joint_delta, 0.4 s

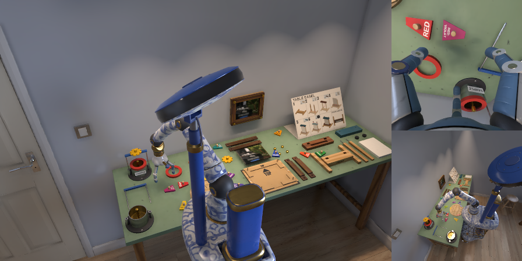R joints -18 40 7 98 -7 42 -47, 507 192 106, 0 0 -100, 26 97 0, 118, tips 0 -67 147, 58 33 147, -58 34 146. Torso joints 578. Base. Camera -850 399 1337, 78 -25 -57, -34 -94 -5

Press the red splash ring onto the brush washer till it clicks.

R608591520362474549330501t500500500i500500500m500501501 B500500500
